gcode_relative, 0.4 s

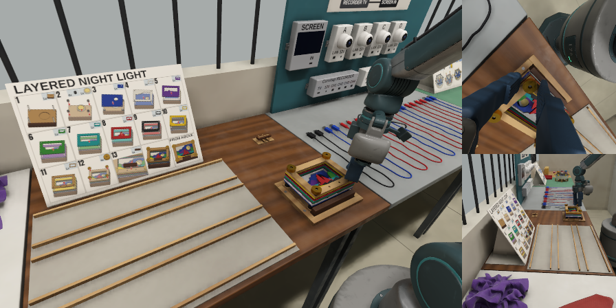R 353 -38 85, -11 10 -99, -75 65 15, 33. Base. Camera -65 399 503, 78 -21 -59, -22 -97 5

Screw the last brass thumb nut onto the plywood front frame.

G91 G1 X-2.3 Y-12.4 Z0.0 A0.3 B-0.4 C51.5 S33.2
